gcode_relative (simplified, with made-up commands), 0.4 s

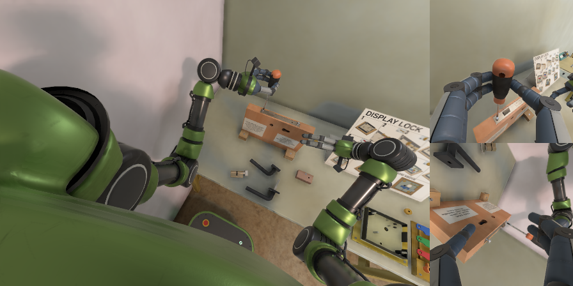R 549 -136 232, 6 91 -41, -47 39 79, 90, tips 0 -54 145, 12 53 147, -12 53 146. L 634 77 371, 76 -58 -29, -60 -80 0, 25, tips 0 22 144, 12 -21 146, -12 -21 146. Base. Camera 95 31 824, 42 22 -88, 46 -89 0

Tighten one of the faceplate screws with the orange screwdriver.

T1 G91 G1 X-1.1 Y-0.6 Z0.5 A0.0 B0.0 C0.0 S89.5
T2 G91 G1 X-2.1 Y-4.4 Z0.6 A0.2 B0.2 C32.5 S10.6
